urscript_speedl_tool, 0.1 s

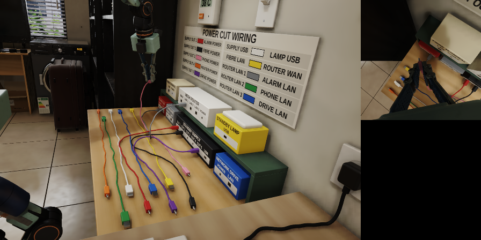R -114 214 1039, 11 94 31, 95 0 -33, 11. Camera 1129, 3 36 93, 100 -8 0

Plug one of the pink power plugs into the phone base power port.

speedl(in_tool([-0.097, 0.137, -0.001, -0.22, 0.05, 0.66]), a=5)
rq_move(255)
